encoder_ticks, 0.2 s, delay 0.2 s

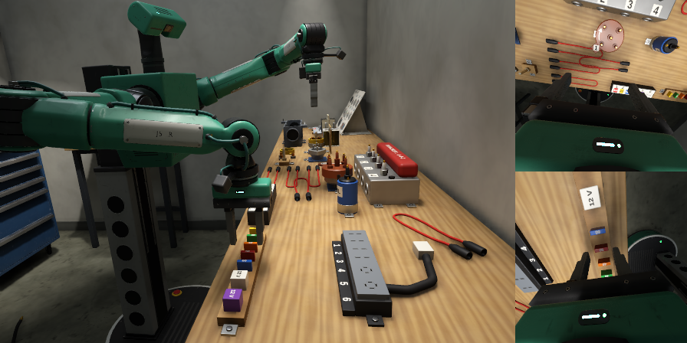R joints -14 94 4 113 89 -80 -67, 443 -526 69, 0 -1 -100, -100 -1 0, 44. L joints 109 18 -89 85 -72 98 -111, 589 19 296, 0 0 -100, 0 -100 0, 110. Torso joints 622. Base. Camera 581 -1149 377, -16 95 -26, 99 15 -7
1891,3117,2098,3331,3065,1141,1287,44,3290,2253,1033,3020,1225,3163,783,110,622,0,0,2048

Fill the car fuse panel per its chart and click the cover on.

1812,3144,2111,3330,3061,1212,1297,44,3290,2253,1033,3020,1225,3163,783,110,622,0,0,2048
